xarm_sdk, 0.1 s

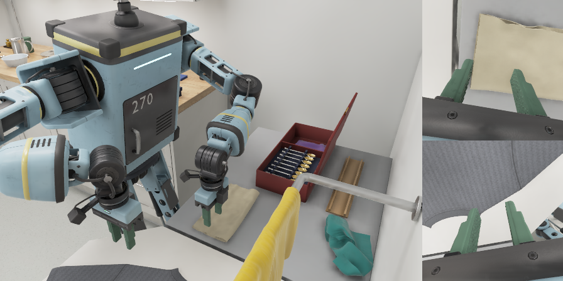R 283 -373 173, 0 0 -100, -100 0 0, 34. L 363 -99 57, -1 1 -100, 4 100 1, 51. Base. Camera 747 -718 750, -45 73 -50, 86 51 -2
right.set_servo_cartesian([283.4, -373.5, 173.0, -179.7, -0.1, -90.0])
right.set_gripper_position(265)
left.set_servo_cartesian([362.6, -99.4, 57.4, 179.6, -0.4, 177.9])
left.set_gripper_position(396)
base.move(0.0, 0.0, 0.0)

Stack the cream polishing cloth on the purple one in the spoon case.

right.set_servo_cartesian([283.4, -373.4, 173.3, -179.7, -0.1, -90.1])
left.set_servo_cartesian([364.0, -104.3, 55.4, 179.6, -0.4, 179.4])
base.move(-0.1, 0.0, 0.0)
